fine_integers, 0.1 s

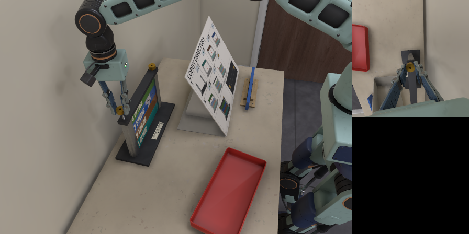R 669 151 260, 1 0 -100, 98 19 1, 25. Base. Camera 309 646 812, 25 -65 -72, -96 -29 -7
66902,15146,26016,19947,24233,81,2465,0,0,0

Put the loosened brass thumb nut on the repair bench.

65629,18150,25773,22408,22080,7,0,3,4,1
